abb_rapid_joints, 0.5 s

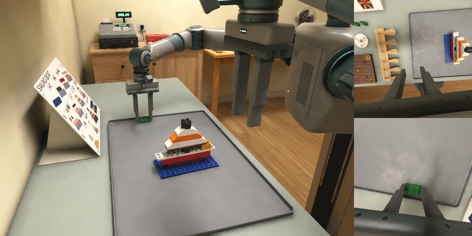R joints 91 35 -97 89 -90 83 -57, 667 -206 822, 0 0 -100, 94 35 0, 47. L joints 132 69 -96 130 124 -105 87, 373 349 1093, 0 0 -100, 37 -93 0, 43. Torso joints 608. Camera 487 804 1295, 3 -91 -42, -100 -4 0
T_ROB_R: MoveAbsJ [90.6,35.1,-97.2,89.1,-89.6,82.8,-56.6], vmax, fine, tool0;
T_ROB_R: g_MoveTo 46.7;
T_ROB_L: MoveAbsJ [132.4,68.8,-95.7,130.0,124.0,-105.4,86.6], vmax, fine, tool0;
T_ROB_L: g_MoveTo 42.7;
Set_torso [607.5];

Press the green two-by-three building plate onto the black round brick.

T_ROB_R: MoveAbsJ [95.8,29.3,-95.4,97.7,-85.8,86.5,-42.9], vmax, fine, tool0;
T_ROB_R: g_MoveTo 36.8;
T_ROB_L: MoveAbsJ [132.4,68.8,-95.6,129.9,124.0,-105.5,86.6], vmax, fine, tool0;
